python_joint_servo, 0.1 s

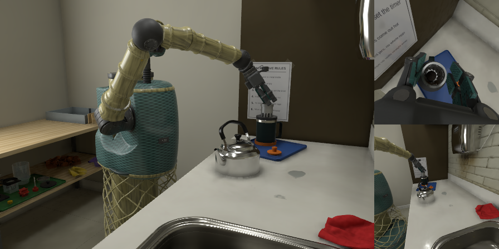R joints 136 2 80 103 -74 -50 -128, 542 373 219, 37 46 -81, 79 -62 0, 58. Torso joints 475. Camera 1461 -789 407, -79 58 -21, 60 80 0
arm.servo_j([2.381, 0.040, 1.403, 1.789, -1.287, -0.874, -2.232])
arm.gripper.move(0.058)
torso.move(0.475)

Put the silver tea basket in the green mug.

arm.servo_j([2.370, 0.033, 1.377, 1.820, -1.328, -0.840, -2.189])
arm.gripper.move(0.049)
